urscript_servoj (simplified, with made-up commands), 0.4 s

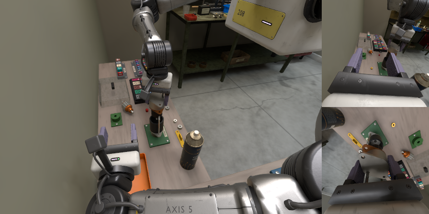R joints 73 11 -96 99 72 -84 24, 428 45 216, 0 0 -100, 91 -42 0, 59. L joints 56 41 -76 60 -14 78 -110, 571 210 268, -12 -99 0, -99 12 0, 62. Torso joints 522. Base. Camera 542 468 591, -21 -69 -69, -96 27 3
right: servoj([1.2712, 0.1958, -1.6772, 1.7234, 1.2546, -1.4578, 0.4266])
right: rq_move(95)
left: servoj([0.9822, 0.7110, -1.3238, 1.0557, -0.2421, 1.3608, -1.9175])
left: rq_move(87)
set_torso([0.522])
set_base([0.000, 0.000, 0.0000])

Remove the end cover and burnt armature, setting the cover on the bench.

right: servoj([1.3220, 0.1975, -1.6519, 1.7461, 1.3080, -1.4882, 0.4348])
right: rq_move(121)
left: servoj([0.9652, 0.6794, -1.3260, 1.0476, -0.2497, 1.3369, -1.9343])
